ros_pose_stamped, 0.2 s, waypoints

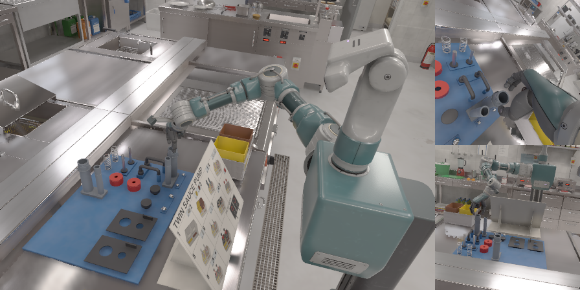R 580 -407 174, 0 0 -100, 52 -86 0, 45, tips 15 17 124, 23 77 125, 6 77 125, -10 41 66, -21 39 59. Base. Camera 215 557 892, 16 -81 -57, -97 -24 8
pose: {position: {x: 0.5800, y: -0.4072, z: 0.1744}, orientation: {x: -0.963, y: -0.268, z: 0.000, w: 0.002}}
gripper: {position: 0.0454}
thumb: {thumb_x: 0.0150, thumb_y: 0.0168, thumb_z: 0.1243}
index: {index_x: 0.0233, index_y: 0.0773, index_z: 0.1251}
middle: {middle_x: 0.0065, middle_y: 0.0771, middle_z: 0.1253}
ring: {ring_x: -0.0101, ring_y: 0.0407, ring_z: 0.0658}
little: {little_x: -0.0213, little_y: 0.0393, little_z: 0.0594}
base: {forward: 0.0000, left: 0.0000, turn_left: 0.000}

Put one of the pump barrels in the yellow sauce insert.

pose: {position: {x: 0.5802, y: -0.4075, z: 0.1600}, orientation: {x: -0.964, y: -0.268, z: -0.001, w: 0.001}}
gripper: {position: 0.0456}
thumb: {thumb_x: 0.0151, thumb_y: 0.0166, thumb_z: 0.1243}
index: {index_x: 0.0232, index_y: 0.0773, index_z: 0.1251}
ring: {ring_x: -0.0102, ring_y: 0.0408, ring_z: 0.0652}
little: {little_x: -0.0210, little_y: 0.0394, little_z: 0.0594}
